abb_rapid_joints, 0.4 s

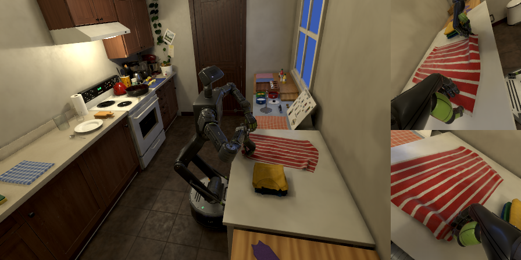R joints 68 58 -91 140 51 -72 83, 302 -131 863, -33 16 -93, 94 13 -31, 0, tips 16 45 122, 21 58 126, 4 54 123, -12 52 121, -28 53 109. L joints 61 77 -86 138 62 -42 9, 312 184 868, -1 0 -100, -56 83 0, 29, tips 15 -25 124, 21 -69 125, 4 -68 125, -13 -70 122, -27 -71 110. Torso joints 412. Base. Camera 343 -1412 1795, -27 83 -49, 96 24 -11
T_ROB_R: MoveAbsJ [68.3,58.3,-91.4,139.8,50.5,-71.8,83.3], vmax, fine, tool0;
T_ROB_R: g_MoveTo 0.0;
T_ROB_R: Set_thumb [16.3,44.7,121.7];
T_ROB_R: Set_index [21.1,58.3,125.7];
T_ROB_R: Set_middle [3.7,53.6,123.4];
T_ROB_R: Set_ring [-12.1,52.0,121.4];
T_ROB_R: Set_little [-27.8,53.5,109.1];
T_ROB_L: MoveAbsJ [61.3,77.3,-86.3,137.8,62.2,-42.0,9.4], vmax, fine, tool0;
T_ROB_L: g_MoveTo 28.6;
T_ROB_L: Set_thumb [14.7,-25.1,124.1];
T_ROB_L: Set_index [21.2,-69.1,125.1];
T_ROB_L: Set_middle [3.8,-68.5,124.9];
T_ROB_L: Set_ring [-12.8,-69.6,121.7];
T_ROB_L: Set_little [-27.5,-71.4,109.5];
Set_torso [412.5];
Set_base [0.0,0.0,0.0];

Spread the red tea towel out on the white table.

T_ROB_R: Set_thumb [17.3,56.7,116.5];
T_ROB_R: Set_index [20.2,46.5,121.4];
T_ROB_R: Set_middle [3.8,52.1,122.8];
T_ROB_R: Set_little [-27.7,53.4,109.1];
T_ROB_L: MoveAbsJ [58.9,76.1,-87.3,136.8,58.1,-40.6,11.0], vmax, fine, tool0;
T_ROB_L: g_MoveTo 29.1;
T_ROB_L: Set_thumb [14.8,-24.6,124.1];
T_ROB_L: Set_index [21.2,-69.2,125.1];
T_ROB_L: Set_middle [3.8,-67.9,124.9];
T_ROB_L: Set_ring [-12.8,-69.7,121.6];
T_ROB_L: Set_little [-27.4,-71.6,109.5];
Set_base [0.1,-0.1,0.0];
